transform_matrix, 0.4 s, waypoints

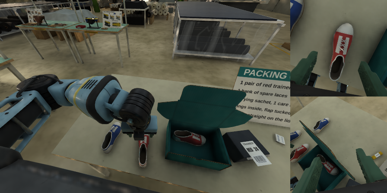R 468 -336 402, 44 62 -64, 81 -58 0, 60. L 366 67 141, 14 2 -99, 16 -99 0, 73. Base. Camera 179 15 546, 70 13 -71, 18 -98 0
right matrix: 0.377 0.813 0.444 0.468 0.522 -0.582 0.623 -0.336 0.765 -0.003 -0.644 0.402; gripper: 0.060
left matrix: 0.977 0.163 0.138 0.366 0.161 -0.987 0.020 0.067 0.140 0.003 -0.990 0.141; gripper: 0.073
base: 0.000 0.000 0.000

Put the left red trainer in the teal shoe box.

right matrix: 0.377 0.813 0.444 0.468 0.522 -0.583 0.623 -0.336 0.765 -0.003 -0.644 0.402
left matrix: 0.981 0.137 0.139 0.331 0.136 -0.991 0.018 0.054 0.140 0.001 -0.990 0.067
